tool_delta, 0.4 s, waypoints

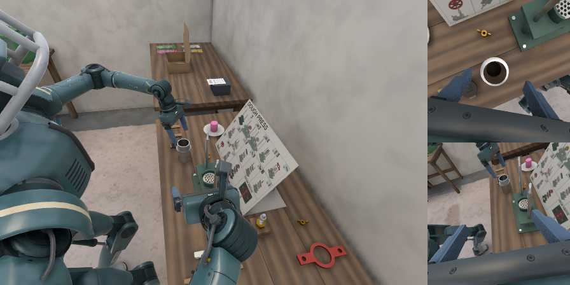R -12 429 305, -28 55 79, 96 7 28, 110. L -116 586 698, 30 94 -12, -37 0 -93, 88. Base. Camera 749, 4 67 74, 100 -5 0

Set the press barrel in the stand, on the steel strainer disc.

R500500500 L489494564500500500500 B500500500
